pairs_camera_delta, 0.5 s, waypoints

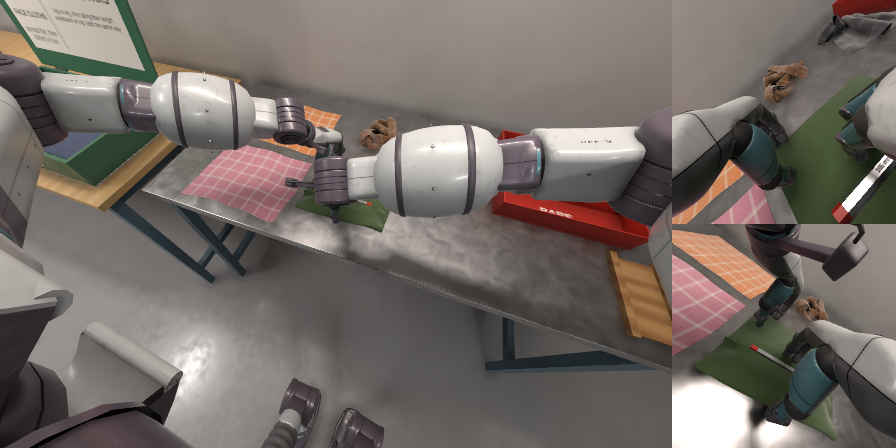R 17 -63 697, 0 52 86, 32 -81 49, 91, tips 21 2 153, 30 114 154, 5 114 154. L -21 -193 791, 2 52 85, -59 69 -41, 46, tips 22 -25 153, 30 -91 155, 6 -91 154. Base. Head 24 57. Camera 583, 0 -54 -84

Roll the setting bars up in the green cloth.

R: position x=+0 y=+4 z=+5 rotation rx=+0.1 ry=+0.0 rz=+0.0 grip=-1 thumb thumb_x=+0 thumb_y=+1 thumb_z=+0 index index_x=+0 index_y=-1 index_z=+0 middle middle_x=+0 middle_y=-1 middle_z=+0 | L: position x=+1 y=+3 z=+4 grip=-1 thumb thumb_x=+0 thumb_y=+0 thumb_z=+0 index index_x=+0 index_y=+0 index_z=+0 middle middle_x=+0 middle_y=+0 middle_z=+0 | head pan=-0.1 tilt=+0.0
